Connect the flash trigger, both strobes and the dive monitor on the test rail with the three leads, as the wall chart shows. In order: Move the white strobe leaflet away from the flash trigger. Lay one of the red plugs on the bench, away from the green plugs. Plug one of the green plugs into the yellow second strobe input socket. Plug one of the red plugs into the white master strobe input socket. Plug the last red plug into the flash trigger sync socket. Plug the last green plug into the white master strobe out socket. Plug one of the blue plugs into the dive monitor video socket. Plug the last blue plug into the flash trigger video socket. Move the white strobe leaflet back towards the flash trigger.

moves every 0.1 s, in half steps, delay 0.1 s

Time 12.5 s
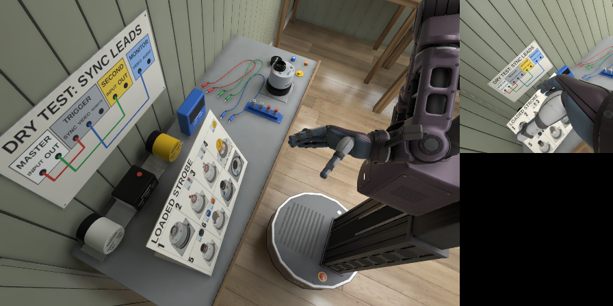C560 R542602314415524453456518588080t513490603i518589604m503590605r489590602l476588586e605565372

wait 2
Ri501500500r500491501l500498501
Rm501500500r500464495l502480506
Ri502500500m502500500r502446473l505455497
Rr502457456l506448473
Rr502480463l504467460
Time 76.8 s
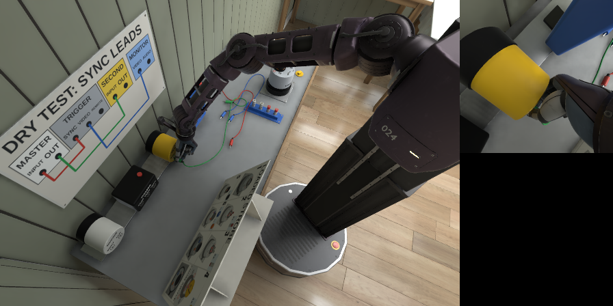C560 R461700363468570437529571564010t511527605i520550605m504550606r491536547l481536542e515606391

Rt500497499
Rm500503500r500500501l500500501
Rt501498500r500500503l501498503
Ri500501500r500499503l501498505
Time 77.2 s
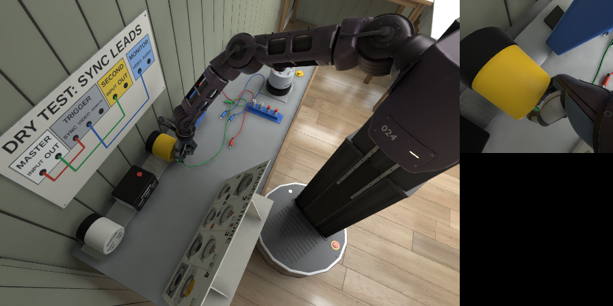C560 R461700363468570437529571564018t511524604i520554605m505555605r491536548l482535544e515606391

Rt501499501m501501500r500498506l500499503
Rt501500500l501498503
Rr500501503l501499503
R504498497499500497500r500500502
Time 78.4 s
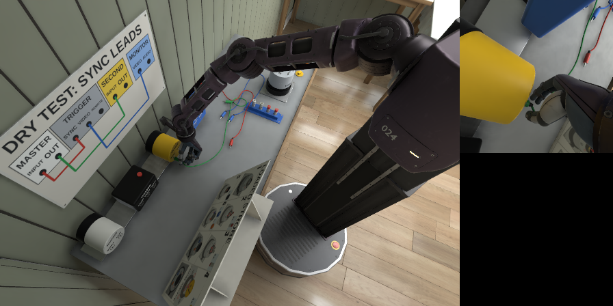C560 R466701359470571436558567546020t512523604i520555605m506556605r491534556l482533550e515608389

hold
Rt500505500i500496500m500495500
hold
Ri500496500m500494500
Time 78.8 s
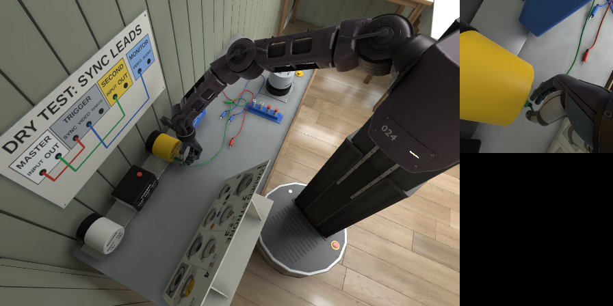C560 R467701359470571436559566546016t512525604i520553605m506554606r491534556l482533550e515609389

Rt500504500i500496500m500494500
Rt500504500i500496500m500494500
Rt500504500i500496500m500494500
Rt501505500i500495500m500494500
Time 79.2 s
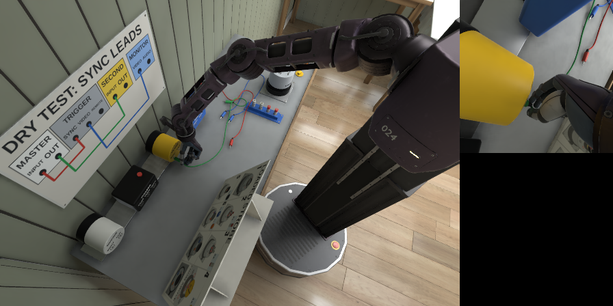C560 R467701359470571436559567546006t512528605i520549605m506547606r491534556l482533550e515609389

Rt501506500i500495500m500494500
Rt501506500i500500499m500494500
Rt501508499i500501499
Rt501511497i499494498m499495497r500500499
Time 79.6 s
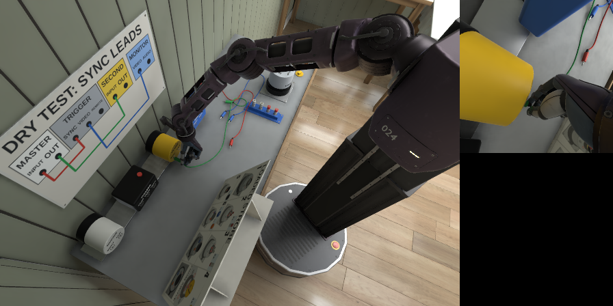C560 R467701359470571436559567546002t512529606i520547606m506542607r491534556l482533550e515609389

Rt502516494i498490498m498492495r500500497l500500498
Rl501500498
Rt502515495
Rr500500498l501501498
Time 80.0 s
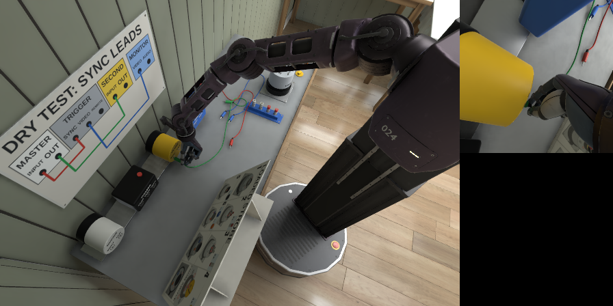C560 R467701360470571436559566546001t511530606i520545606m504541606r491534553l482533548e515609389

Rt503517494r500500498
Rr500500498l500500498
Ri498492497r500500498l500500498
Rt503518494m500492496r500500498
Rt503519494r500500498l500500498
R501498498t503519493m501492495r500501498l500501498
R499496502i498491497m501492495
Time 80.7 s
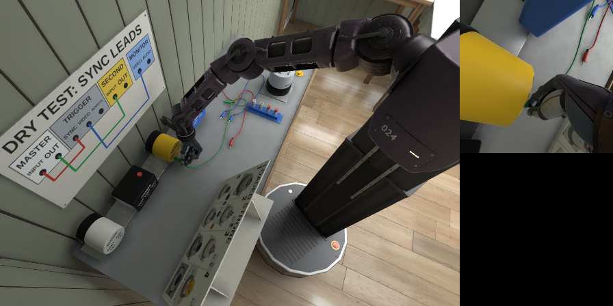C560 R467701360470571436559566546000t511530606i520545606m503540606r492534550l482533545e515609389

R496496503t503520493r500501498
R491498504t503521492i498489496m498491495l500501499
R488498505t503523491i497488495m499490494r500501499
R487498507t504525490i497487495m500489494
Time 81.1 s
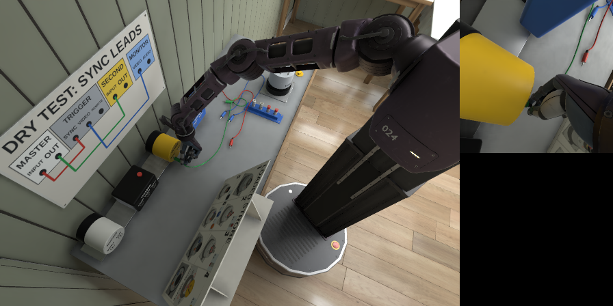C560 R466700360471571436559566546000t511530605i520546606m504540606r492535547l482534543e515609388

R484498509t504527488i496486494m499488493
R481498510
R480498512
R477498513
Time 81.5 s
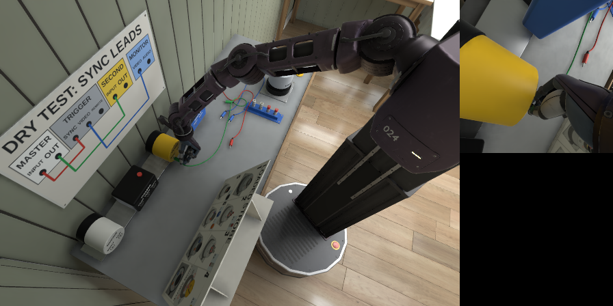C560 R465700360472571435559566546000t511531605i520547607m505540606r492536547l482535543e515611386

hold
Ri497484493
hold
hold
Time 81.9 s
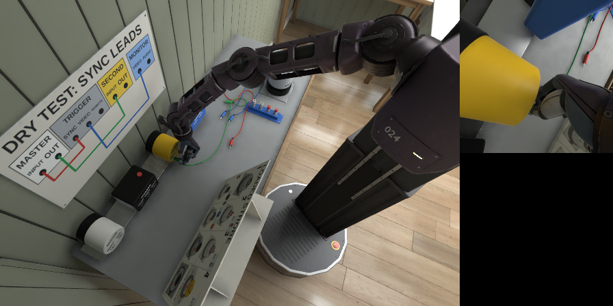C560 R465700360472571435559566546000t511531605i519548607m505541606r492536547l482535543e515612384

hold
R492496507
R498496504
R504498502
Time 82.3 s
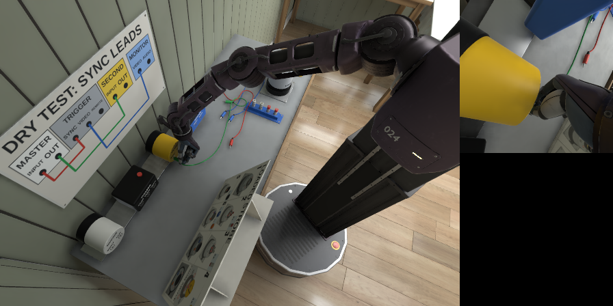C560 R465700360471571435559566546000t511531605i516548607m505540606r492536547l482535543e515610386

R504496500
R502496501
R495496502
R491498504
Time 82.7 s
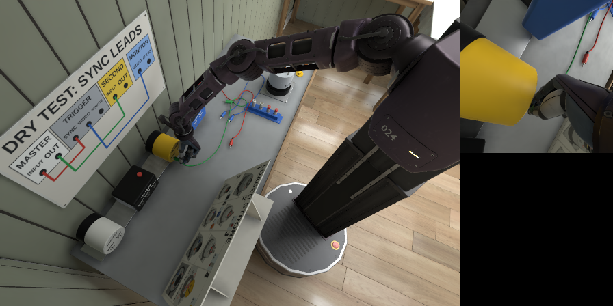C560 R465700360471571436559566546000t511531605i516548606m505540606r492536547l482535543e515609388

R487498507
R484498509
R480498512
R483498511
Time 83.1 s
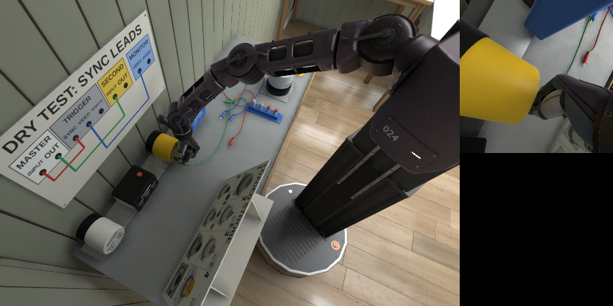C560 R464700361471571435559566546000t511531605i516548606m505540606r492536547l482535543e515611385

R481496510
R481498510
R481498510501504503500
hold
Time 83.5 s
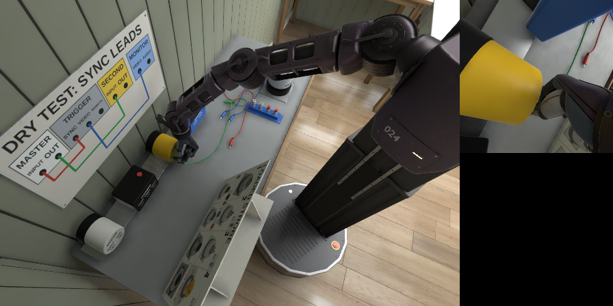C560 R464700361472571435559566546001t511531605i516549607m505541606r492536547l482535543e515612383

hold
R490500506
R499500502
R503500499
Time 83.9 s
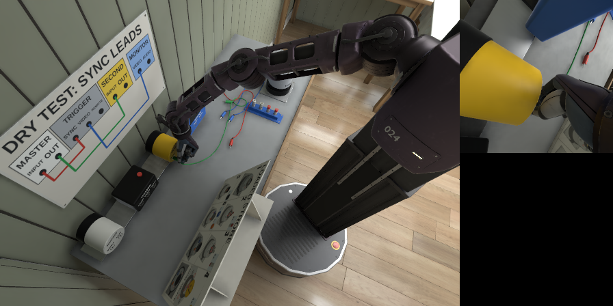C560 R464700361471571435559566546001t511531605i516549607m505541606r492536547l482535543e515611384

R503498499
R499498502
R494498503
R490498506
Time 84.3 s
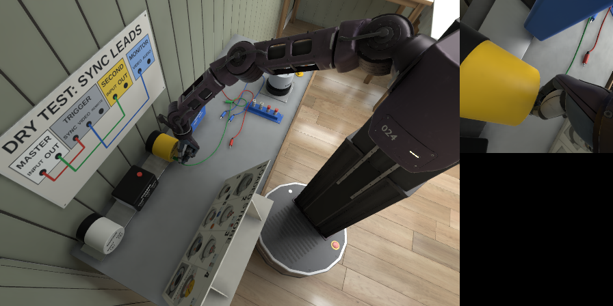C560 R464700361470571436559566546000t511531605i516548606m505540606r492536547l482535543e515610387

R485498506
R482498508
R478498511
R475498512
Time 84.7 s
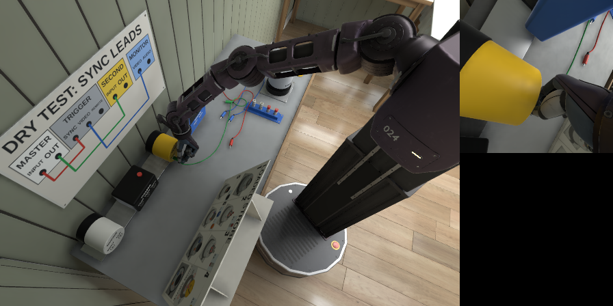C560 R464700361472571435559566546001t511531605i516548607m505541606r492536547l482535543e515611384

R472498514
hold
hold
hold
